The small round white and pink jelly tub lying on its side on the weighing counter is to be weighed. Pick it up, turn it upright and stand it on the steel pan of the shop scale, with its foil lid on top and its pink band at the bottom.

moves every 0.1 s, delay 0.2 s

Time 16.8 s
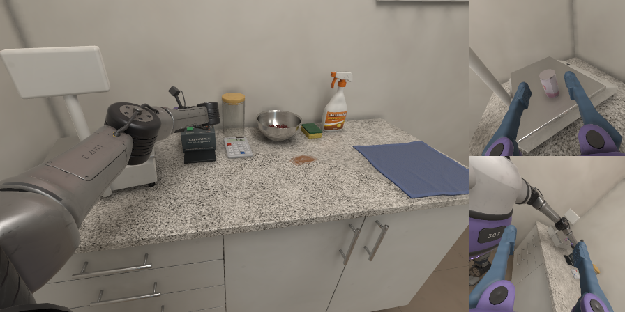C532 R569530277402507518514459590100e618590218 L427576426401515506506500600062e451550350

L507491499
L501498500
hold
hold
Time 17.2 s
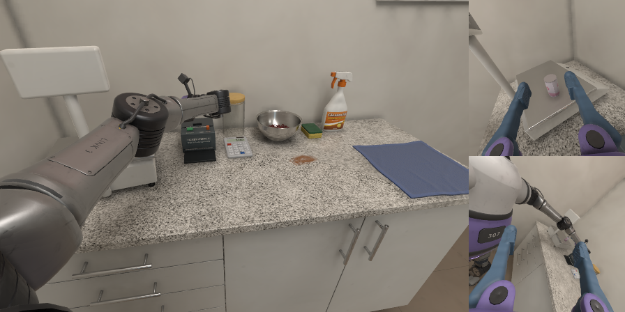C532 R569530277402507518514459590100e618590218 L434568425401515506506500600062e455546350

hold
hold
hold
hold
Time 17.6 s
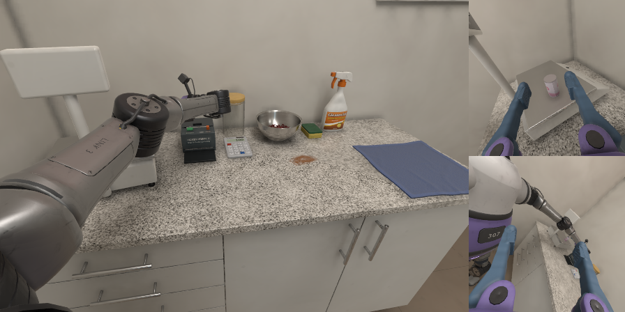C532 R569530277402507518514459590100e618590218 L434568425401515506506500600062e455546350

hold
hold
hold
hold
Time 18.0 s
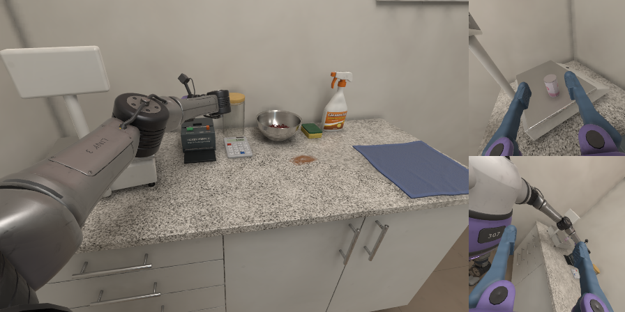C532 R569530277402507518514459590100e618590218 L434568425401515506506500600062e455546350

hold
hold
hold
hold
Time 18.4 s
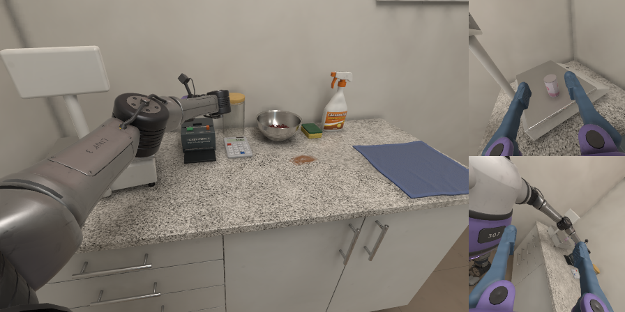C532 R569530277402507518514459590100e618590218 L434568425401515506506500600062e455546350

done
